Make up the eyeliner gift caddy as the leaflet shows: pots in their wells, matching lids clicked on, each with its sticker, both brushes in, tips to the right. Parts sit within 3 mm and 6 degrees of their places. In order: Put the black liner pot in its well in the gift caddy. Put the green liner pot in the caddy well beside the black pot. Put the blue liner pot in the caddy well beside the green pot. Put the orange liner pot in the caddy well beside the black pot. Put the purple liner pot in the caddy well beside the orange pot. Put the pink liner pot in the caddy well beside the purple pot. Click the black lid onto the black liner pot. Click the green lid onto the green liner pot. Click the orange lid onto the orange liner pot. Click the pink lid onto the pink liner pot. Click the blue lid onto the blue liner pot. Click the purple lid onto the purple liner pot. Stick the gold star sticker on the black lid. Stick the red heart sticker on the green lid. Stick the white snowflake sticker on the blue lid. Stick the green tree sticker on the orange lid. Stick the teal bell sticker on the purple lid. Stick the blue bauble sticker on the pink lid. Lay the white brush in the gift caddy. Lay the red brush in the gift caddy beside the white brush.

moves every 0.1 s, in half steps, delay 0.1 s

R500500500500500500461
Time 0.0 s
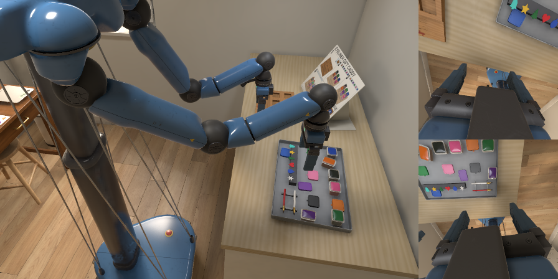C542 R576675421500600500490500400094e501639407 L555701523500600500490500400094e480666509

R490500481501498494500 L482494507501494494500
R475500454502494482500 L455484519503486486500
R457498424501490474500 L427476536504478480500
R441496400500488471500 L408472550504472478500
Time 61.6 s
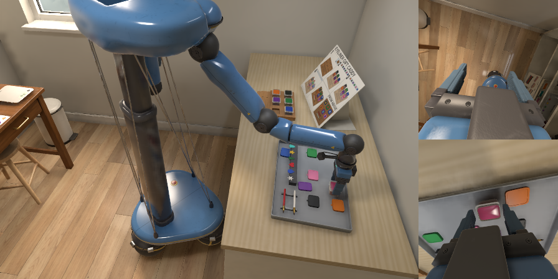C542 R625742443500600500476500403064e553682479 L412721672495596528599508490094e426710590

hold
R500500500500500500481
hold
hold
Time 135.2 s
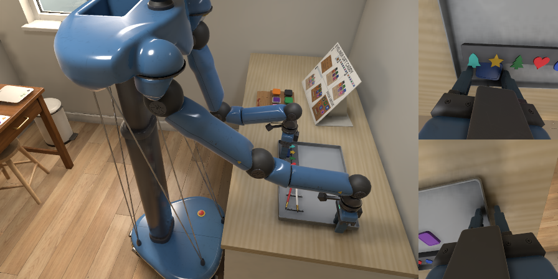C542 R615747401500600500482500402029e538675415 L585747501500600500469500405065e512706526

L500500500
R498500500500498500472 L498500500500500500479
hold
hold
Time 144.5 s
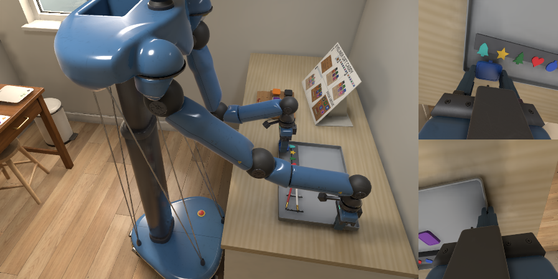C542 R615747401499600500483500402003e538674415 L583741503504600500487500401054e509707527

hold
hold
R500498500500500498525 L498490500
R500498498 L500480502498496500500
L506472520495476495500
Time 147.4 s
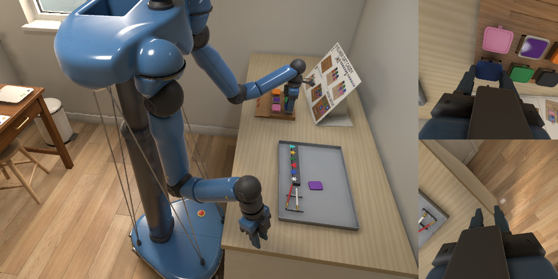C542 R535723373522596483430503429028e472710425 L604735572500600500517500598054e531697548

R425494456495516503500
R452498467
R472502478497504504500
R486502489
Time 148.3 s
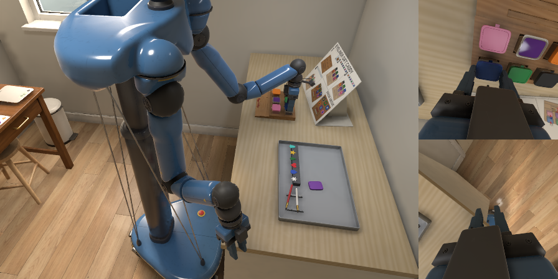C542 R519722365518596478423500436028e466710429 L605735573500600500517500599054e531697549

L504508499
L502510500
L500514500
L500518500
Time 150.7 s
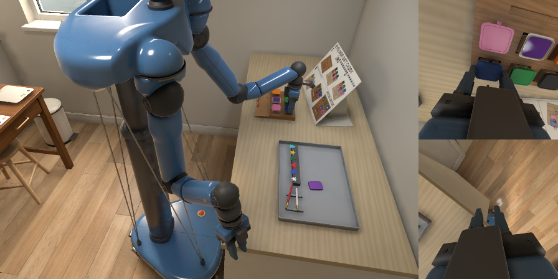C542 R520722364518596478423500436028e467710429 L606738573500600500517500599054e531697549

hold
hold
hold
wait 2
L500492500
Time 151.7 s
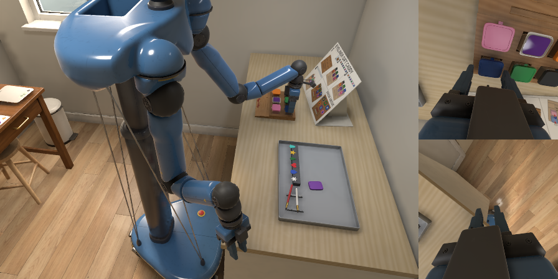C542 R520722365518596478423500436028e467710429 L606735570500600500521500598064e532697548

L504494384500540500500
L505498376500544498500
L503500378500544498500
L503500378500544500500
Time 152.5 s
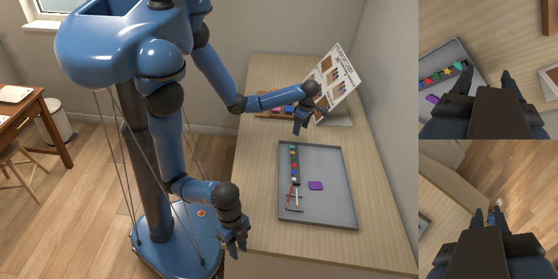C542 R520722364518596478423500436028e467710429 L606733519500600500575500567064e531698529

L505500378498544500500
L503498378498544500500
L503498378498544500500
L503500378498544500500
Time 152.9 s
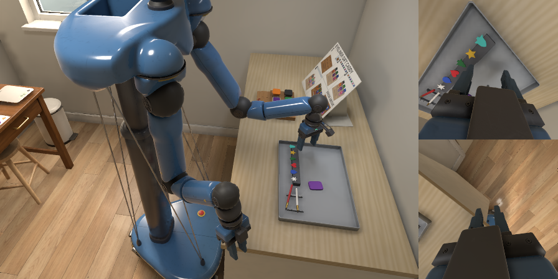C542 R520722364518596478423500436028e467710429 L607733492500600501593500538064e534695518

L503500378500544500500
L504502382500542500500
L504504391498538500500
L502514411498524500500
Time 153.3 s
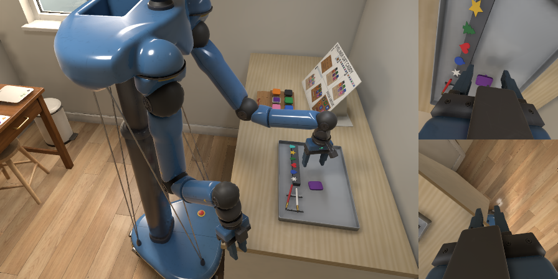C542 R520722364518596478423500436028e467710429 L607734465500600501600500505064e539687504

L501524435498510500500
L501526465
L502520488
L502512498
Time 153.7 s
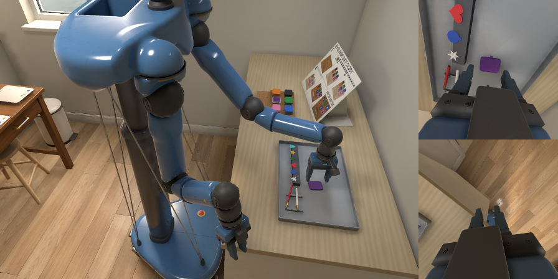C542 R520722364518596478423500436028e467710429 L607738450500600501600500493064e542680496

L500504500
hold
L500500500
hold
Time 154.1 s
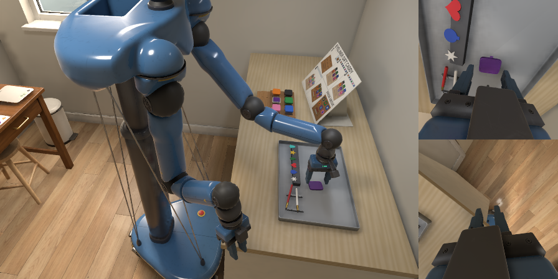C542 R520722364518596478423500436028e467710429 L607740450500600500600500494064e542680496

hold
L505520503500496500500
L507538506500494500500
L505534503
L502520500
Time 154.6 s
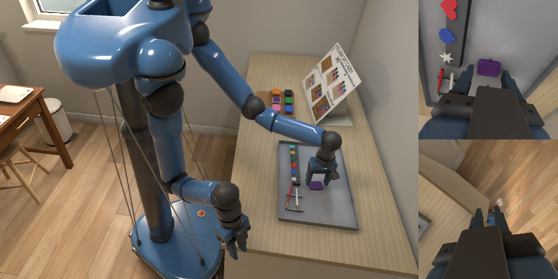C542 R520722364518596478423500436028e467710429 L608744450500600500600500496064e543679495

L500512500
L500508502
hold
L500500500
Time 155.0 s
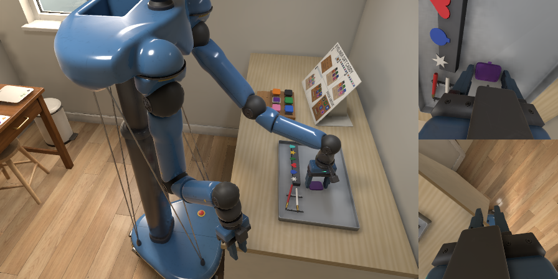C542 R520722364518596478423500436028e467710429 L609748450500600500600500496064e543678495

L500500500500500500480
hold
hold
hold
hold
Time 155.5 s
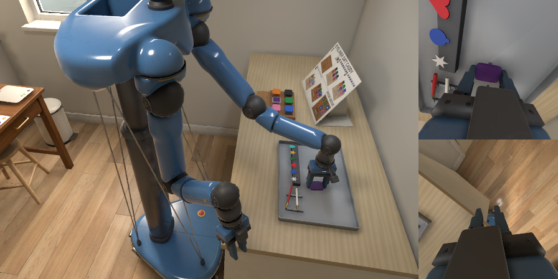C542 R520722364518596478423500436028e467710429 L609748450500600500600500496055e543678495

hold
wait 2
L498490500
L498478502
L498456512500496500500
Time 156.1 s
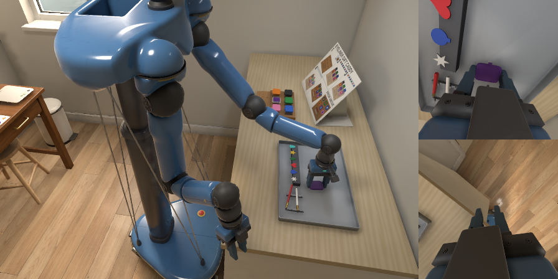C542 R520722364518596478423500436028e467710429 L609746450500600500600500496054e543678495

L496438528500490500500
L493442564500480500500
L487462600502472502500
L484482617502466502500
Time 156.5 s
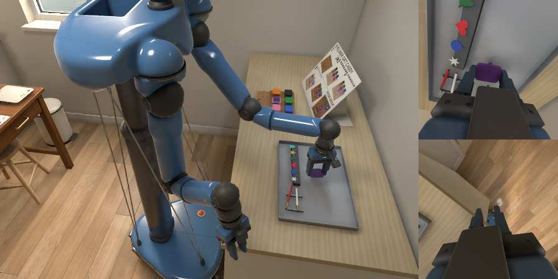C542 R520722364518596478423500436028e467710428 L608735460501600500600499507054e540684500

L483494623502464502500
L484500625502464500500
L484500623500462500500
L483500623500462500500
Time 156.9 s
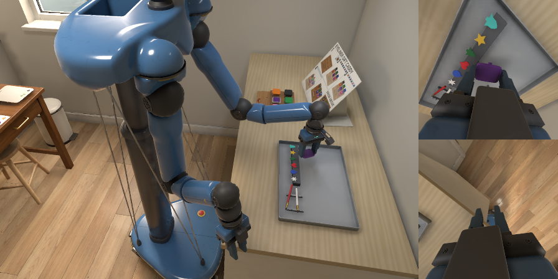C542 R520722364518596478423500436028e467710428 L605733487500600500594500533054e533694514

L483500623500464498500
L484502623501464496500
L484502623501464494500
L484500623501464494500
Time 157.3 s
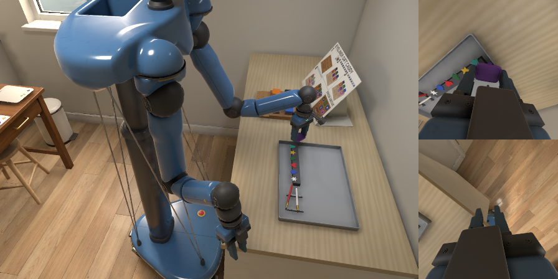C542 R520722364518596478423500436028e467710428 L601733514503600499581498558054e526700526

L483500621501464496500
L483500621500462498500
L485500621500464498500
L485500621500464498500
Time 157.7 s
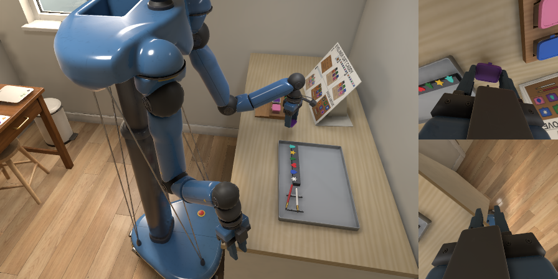C542 R520722364518596478423500436028e467710429 L598733541506600500562496579054e520703535

L485500621502464500500
L484500623501464504500
L485500621499464504500
L486500618499464504500
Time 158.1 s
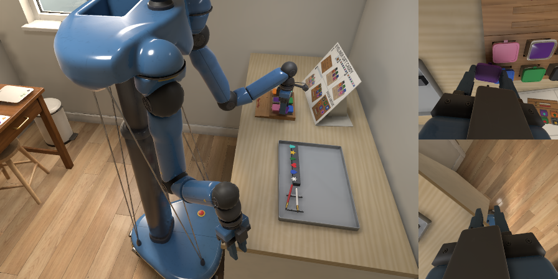C542 R520722364518596478423500436028e467710429 L595734568505600501538497592054e520703544

L487498610499468506500
L489500592499478506500
L491504572499490504500
L494506548500496502500
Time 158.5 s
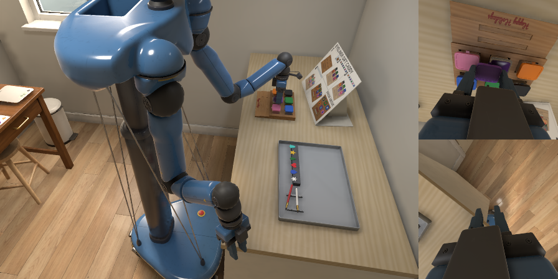C542 R520722364518596478423500436028e467710429 L592734590501600500519500598054e524699554

L496506528
L498504512
hold
hold
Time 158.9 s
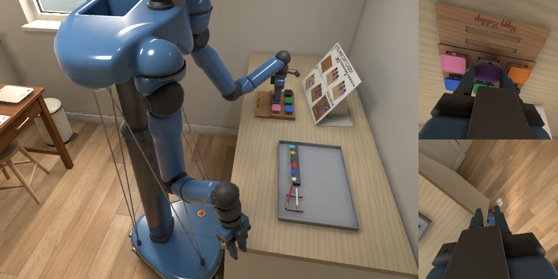C542 R520722364518596478423500436028e467710429 L592735595500600500518500598054e525698557

L500500498
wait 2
L498502500
L498506500
L498510500
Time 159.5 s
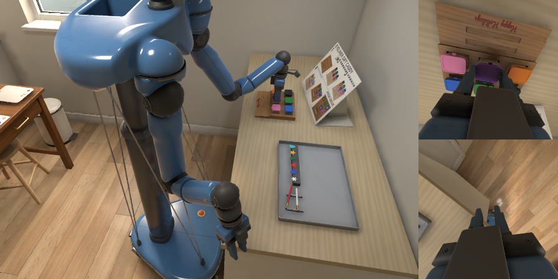C542 R520722364518596478423500436028e467710429 L592736595500600500518500598054e525698557

L500512500
L500514500
L500516500
L500520500
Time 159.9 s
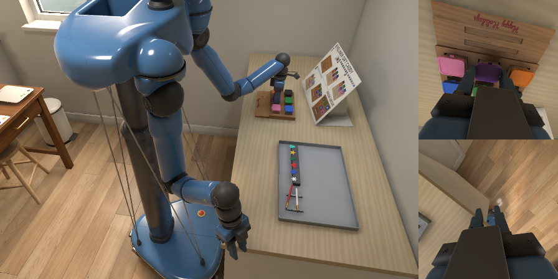C542 R520722364518596478423500436028e467710429 L592738595500600500518500598054e524699556

L500524500
L500526500
hold
hold
L498514500
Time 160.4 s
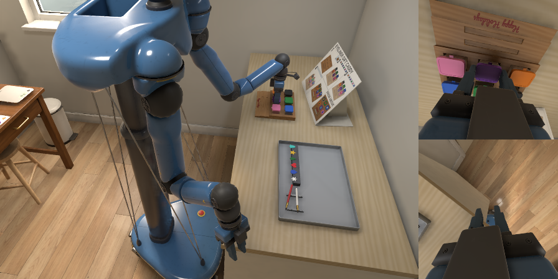C542 R519722364518596478423500436028e467710429 L592739595501600500518500598054e524698556

L498504500
L498496500
L500490500
L500488500502500500500
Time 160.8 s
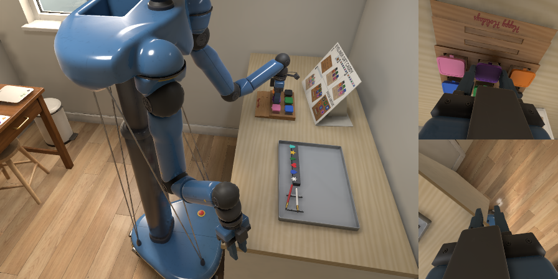C542 R520722364518596478423500436028e467710428 L592739595500600500518500598054e524699556

hold
hold
hold
L500500500
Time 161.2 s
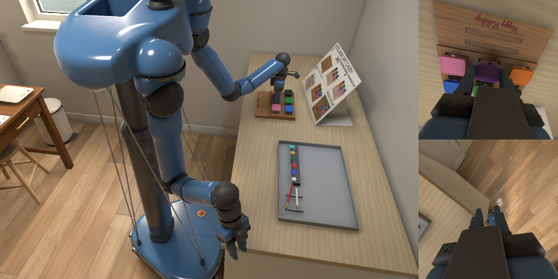C542 R519722364518596478423500436028e467710428 L592737595500600500518499598054e524699556

hold
hold
L500504500
L500508500500500500510
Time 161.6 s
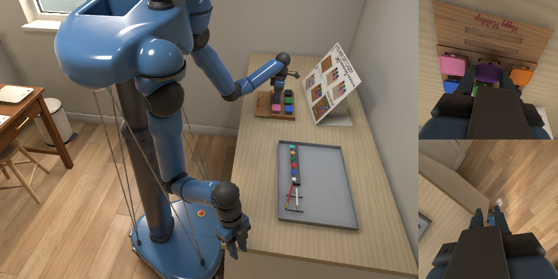C542 R520722364518596478423500436028e467710428 L592737595500600500518500598054e524699556

L500508500
hold
hold
hold
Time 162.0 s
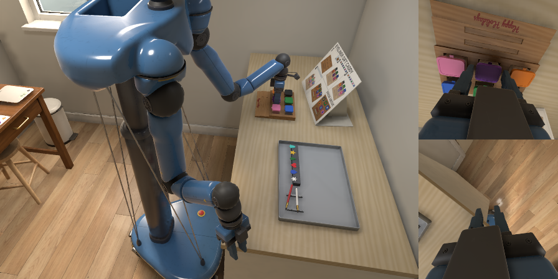C542 R520722364518596478423500436028e467710429 L592739595500600500518500598064e524699556

hold
L498490500
L499480494500502500469
L501476467500516498500
L504478433503532495500
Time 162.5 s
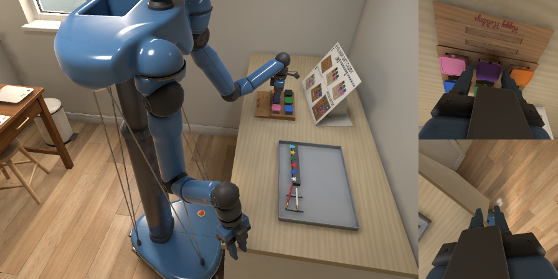C542 R520722364518596478423500436028e467710429 L591736594500600500518500598064e524699556

L504486401504546493500
L505494380504556493500
L506498375503560495500
L506500373503560496500
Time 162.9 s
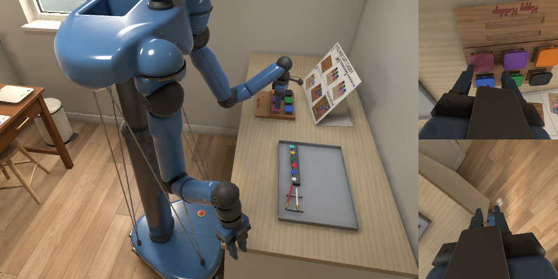C542 R520722364518596478423500436028e467710429 L592733575506600503549495587064e519703547

L506502373502560498500
L504502374500560498500
L506502375500560500500
L506500373502560500500
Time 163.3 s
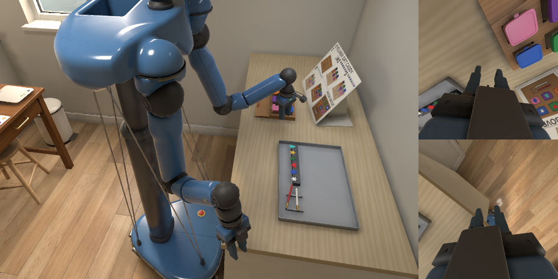C542 R520722364518596478423500436028e467710429 L593733547509600502582492556033e514705538

L506500373502560500500
L506500373500560502500
L507502377501560504500
L506506383503554507500
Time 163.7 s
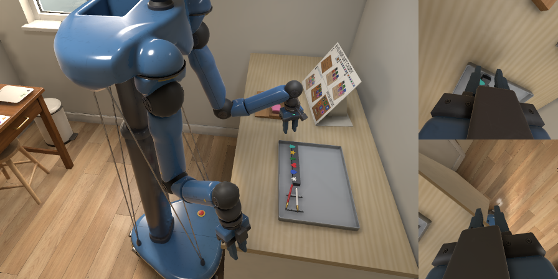C542 R520722364518596478423500436028e467710429 L594733519508600500599492514033e516705530

L506516403502538511500
L505524429501520513500
L502526460500508508500
L501522484
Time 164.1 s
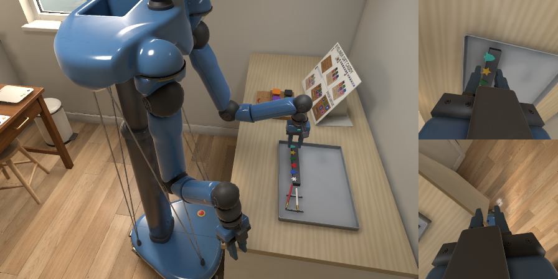C542 R520722364518596478423500436028e467710429 L595737498501600501599499484033e522702522

L501512496
L500504500
hold
R500500500
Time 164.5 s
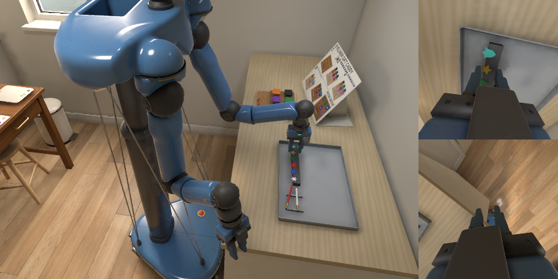C542 R520722364518596478423500436028e467710429 L595740495500600500599500483033e522701521

L500500500
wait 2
L496506501
L494512501
L496512499
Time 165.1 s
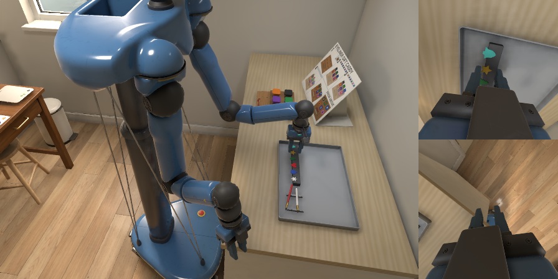C542 R520722364518596478423500436028e467710429 L595741495500600500599500483033e522702522

L498508500
L500506500
L500506500
L500506500
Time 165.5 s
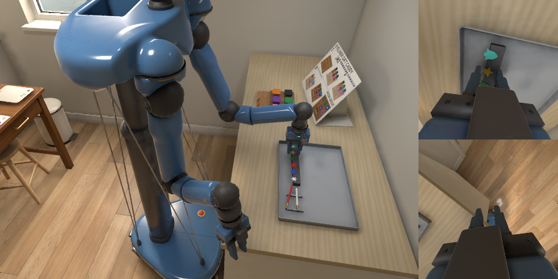C542 R520722364518596478423500436028e467710429 L594743495500600500599500483033e521702522

L498506502
hold
hold
L500502500
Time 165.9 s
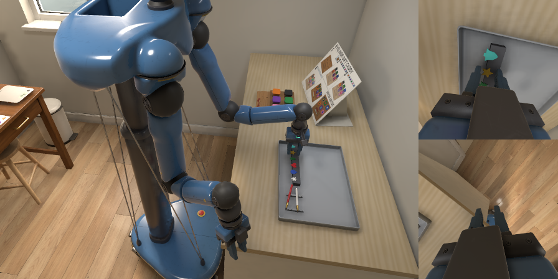C542 R519722364518596478423500436028e467710429 L594743495500600500599500483034e521702522

L500500500500500502497
hold
hold
hold
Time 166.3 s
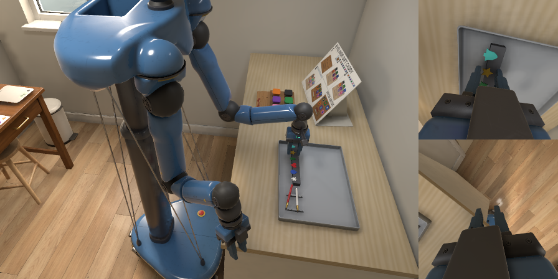C542 R520722364518596478423500436028e467710429 L594743495500600500599500483032e521702522

L498500502500500500497
hold
L500500500500500500497
hold
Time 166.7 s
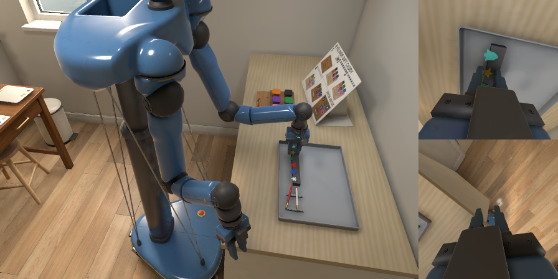C542 R520722364518596478423500436028e467710429 L594743495500600500599500483026e521702522

L500500500500500500497
hold
hold
L500500500500500500497
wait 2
L500492500
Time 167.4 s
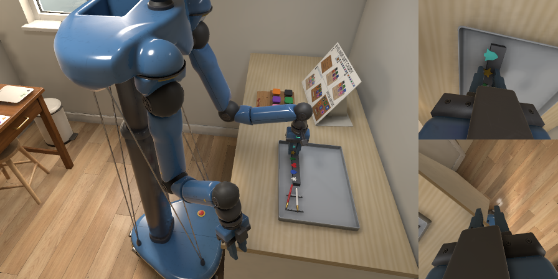C542 R520722364518596478423500436028e467710429 L594743495500600500599500483023e521702522

L499480504
L502464519498500498500
L506454542499500494500
L511464576500500492500
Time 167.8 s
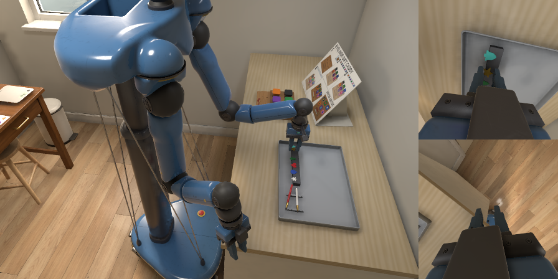C542 R520722364518596478423500436028e467710429 L595738498501600499599499483023e521702522

L515480603499500494500
L517492616
L516498618502500500500
L516500618
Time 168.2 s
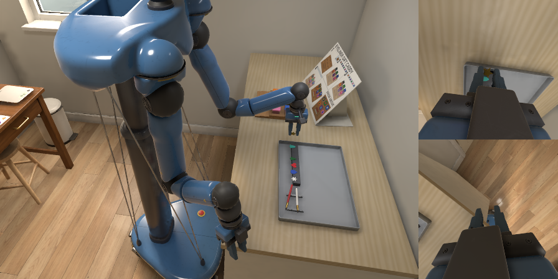C542 R520722365518596478423500436028e467710429 L598734521505600499598495483023e520703529

L517500616504500503500
L517500616503500505500
L517500616501500504500
L516500618501500504500
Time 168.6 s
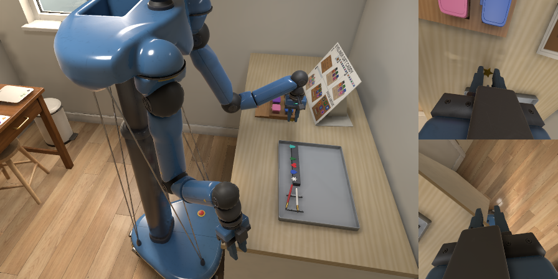C542 R520722364518596478423500436028e467710429 L602734546502600500599498483023e524701537

L516500618501502504500
L519498616
L519498616
L517498616
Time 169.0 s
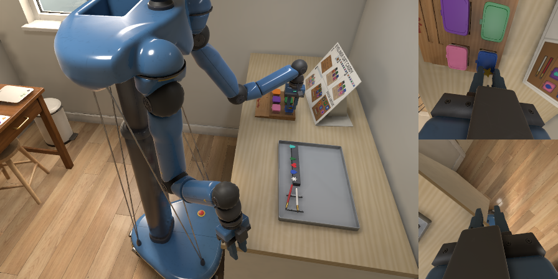C542 R520722364518596478423500436028e467710429 L606734572500600500598500482023e532697548

L517498616
L516498612
L515500603
L513500586
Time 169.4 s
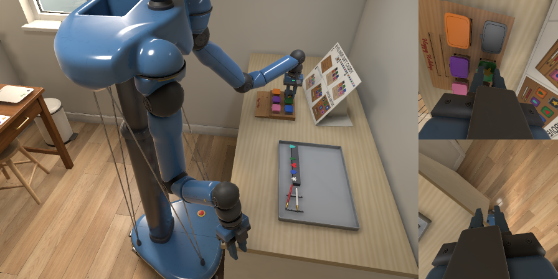C542 R520722364518596478423500436028e467710429 L610734597500600499598500482023e539689560

L511500566
L507500544
L505500526
L502502511
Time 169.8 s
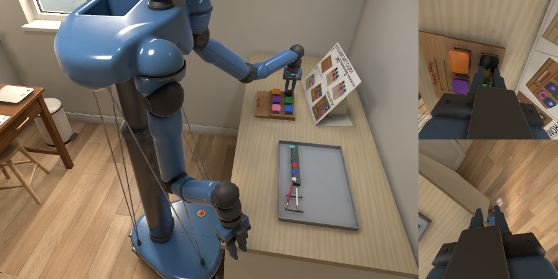C542 R520722365518596478423500436028e467710429 L612734610500600500598500482023e543681569

hold
hold
hold
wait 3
L502500500
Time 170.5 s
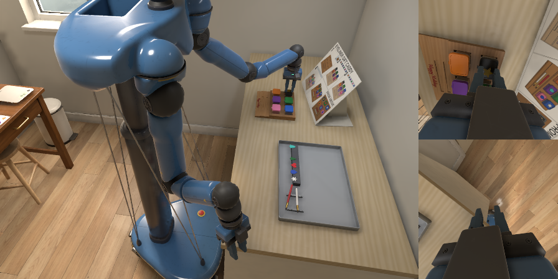C542 R520722364518596478423500436028e467710429 L612735611500600500598500482023e544680569

hold
hold
hold
L500504500
L498508502
